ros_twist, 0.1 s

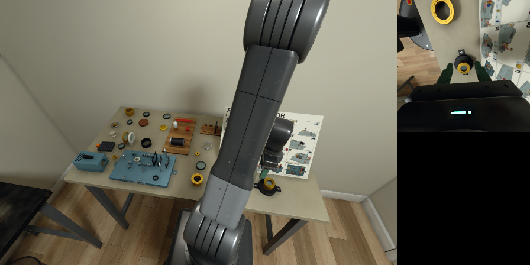R 367 -174 125, 0 0 -100, 100 -6 0, 53. Base. Camera -89 13 751, 70 12 -70, 17 -99 0

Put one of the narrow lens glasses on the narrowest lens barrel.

twist: {linear: {x: 0.034, y: 0.232, z: 0.007}, angular: {x: 0.02, y: 0.02, z: 0.11}}
gripper: {position: 0.053}
cmd_vel: {linear: {x: 0.000, y: 0.000}, angular: {z: 0.00}}
